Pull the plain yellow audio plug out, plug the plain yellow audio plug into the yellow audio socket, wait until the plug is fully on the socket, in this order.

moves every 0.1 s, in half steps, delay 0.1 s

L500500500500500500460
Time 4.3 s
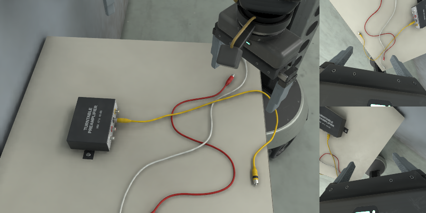C556 R459626412500600500436500577110e462549472 L531612338500600500436500577110e591537342

L487510506498506502460e493496505
L463524513499514506460e481502507
L438540521497524510460e466518505
L419554525496532515460e454532502
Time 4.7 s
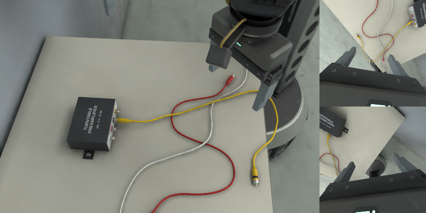C556 R459626412500600500436500577110e462549472 L527615339497600500441499581086e590537343

L409562529494536517460
L405564531494536517463
L405562531494536517500
L407562531494536517500
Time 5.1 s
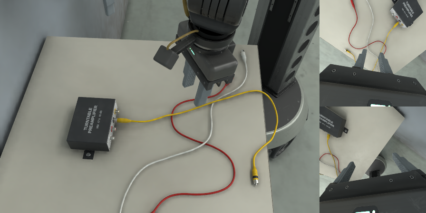C556 R459626412500600500436500577110e462549472 L509627345487599498462497592029e580544344

L406562533494538519500
L406562533494538519500
L406562533494538519500e443546524
L407562531494536517500e445546528
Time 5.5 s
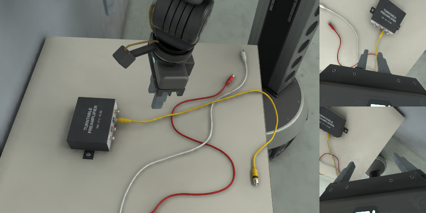C556 R459626412500600500436500577110e462549472 L491639351476597499486497599027e569553347

L417554527496532517500e453544525
L433544523496528515500
L458528516497518510500
L481512507
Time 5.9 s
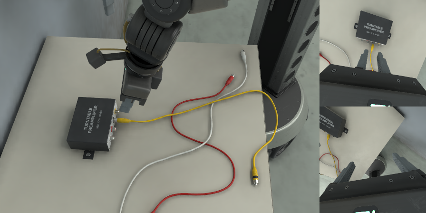C556 R459626412500600500436500577110e462549472 L476649356467594503507500600027e559562352

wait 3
L500500500
hold
hold
L500522500
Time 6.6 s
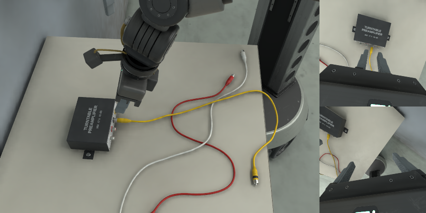C556 R459626412500600500436500577110e462549472 L474650356466594503509500600027e557563353

L500546500
L500568500
L498574498
L498566498
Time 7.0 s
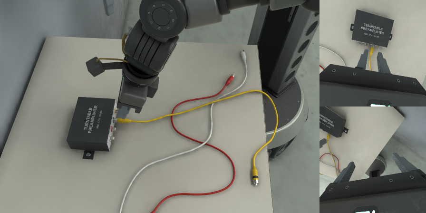C556 R459626412500600500436500577110e462549472 L474657356466594503509500600027e556568353

L496548501
L494528501
L494518501
L496510501
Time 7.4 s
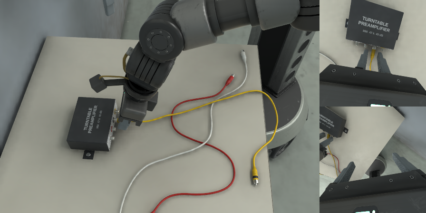C556 R459626412500600500436500577110e462549472 L473667356466594503509500600027e554576354

hold
hold
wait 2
L500498500500502500473
hold
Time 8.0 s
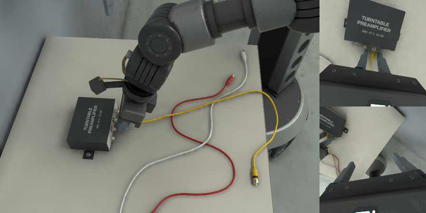C556 R459626412500600500436500577110e462549472 L473669356466594503509500600027e554577354

hold
hold
hold
hold
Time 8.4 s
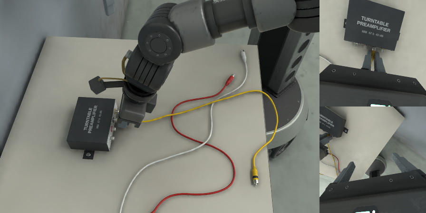C556 R459626412500600500436500577110e462549472 L473669356466594503510500600010e554577354

L506500499
L512500498
L520500499
L528498498e516488486
L532498500e516486486
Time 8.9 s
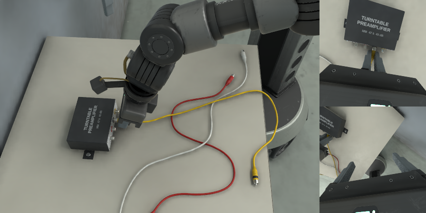C556 R459626412500600500436500577110e462549472 L473669356465593503510500600010e555577353

L533498502
R502498502 L520500511
L509500519
R496502501 L502502526
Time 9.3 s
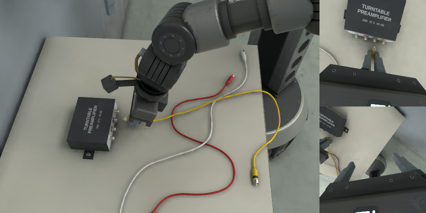C556 R460625412500600500436500577110e462549472 L479668357465594503510500600010e558575351

L498500527
L495498521
L493498511
hold
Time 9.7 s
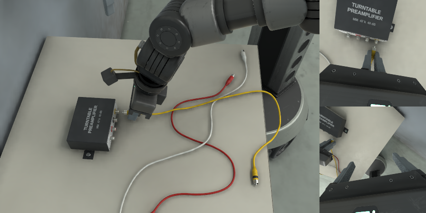C556 R459626412500600500436500577110e462550472 L478668362466594503510500600010e557575351

R500500500 L496502503
hold
hold
hold
L498498500
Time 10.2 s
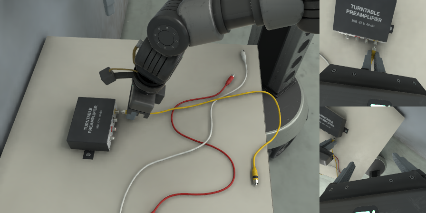C556 R459626412500600500436500577110e462550472 L477669362466594503510500600010e556575352

L494498499
L490498499
R500500502 L488500502
L486500502
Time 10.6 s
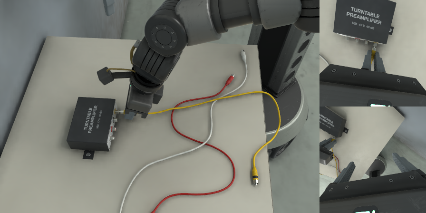C556 R459626412500600500436500577110e462549472 L476668362466594504510500600010e556575353

L484498502
L480498503
L476498503
L476498501
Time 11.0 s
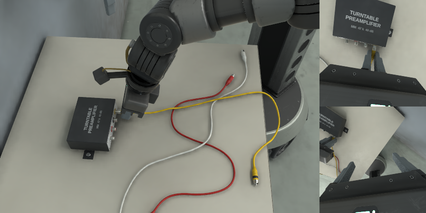C556 R460625412500600500436500577110e462550472 L475668362467594503510500600010e554576355

R496502501 L476500501
L478500503
L484498502
L490498501
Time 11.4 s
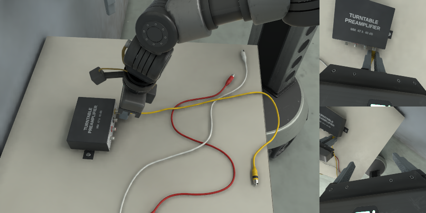C556 R460625412500600500436500577110e462550472 L473669362468595503510500600010e552577356

R496502501 L496498501
L502498500
L506498499
hold
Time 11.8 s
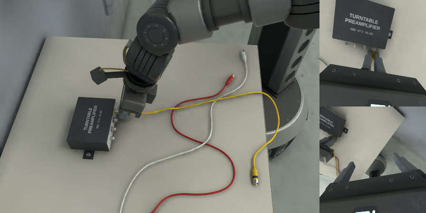C556 R459626413500600500436500577110e462550473 L473669362466594503510500600010e553576355

R502498500
R502498500
hold
hold
L506498499500498500518
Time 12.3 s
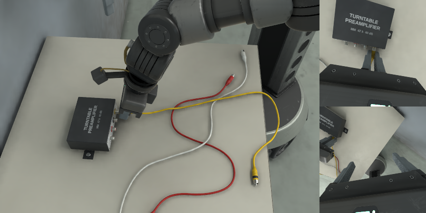C556 R459626412500600500436500577110e462549472 L473669362466594503510500600010e554576354

hold
L506498499500500498500
hold
hold
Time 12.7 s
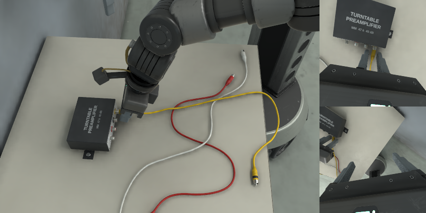C556 R459626412500600500436500577110e462549472 L474668362466594503509500600028e554576354

L500502500500500500500
R500500500 L500494500
L504478501
L508450501e509456495
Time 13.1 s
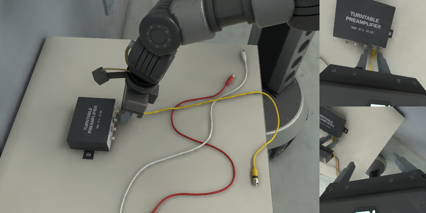C556 R459626412500600500436500577110e462550472 L474668362466594503509500600028e554576354

L512418500
L514394498
R500500502 L514394498
L512414498
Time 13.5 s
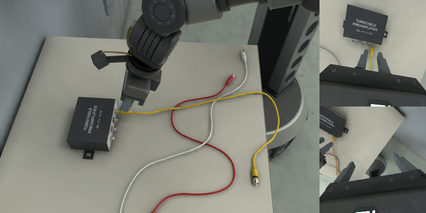C556 R459626412500600500436500577110e462549472 L476654362466594503509500600028e557565352

L508444499
L504470499
L502488500
hold
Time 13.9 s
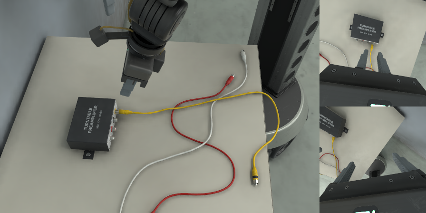C556 R459626412500600500436500577110e462549472 L478641362466594503509500600028e560558352

hold
hold
hold
hold
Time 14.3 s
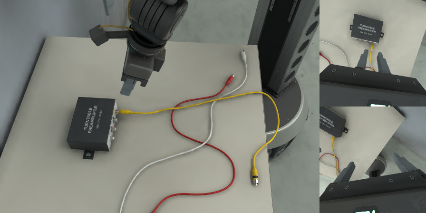C556 R459626412500600500436500577110e462549472 L478641362466594503509500600028e561557352

hold
hold
hold
hold
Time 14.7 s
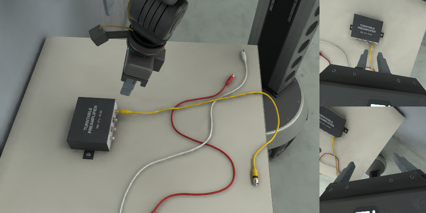C556 R459626412500600500436500577110e462549472 L478641362466594503509500600028e561557352

hold
hold
hold
hold
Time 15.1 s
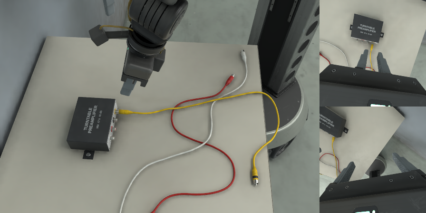C556 R459626412500600500436500577110e462549472 L478641362466594503509500600028e560557352

hold
hold
hold
hold
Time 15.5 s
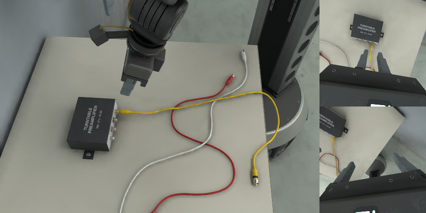C556 R459626412500600500436500577110e462549472 L478641362466594503509500600028e560557352

done
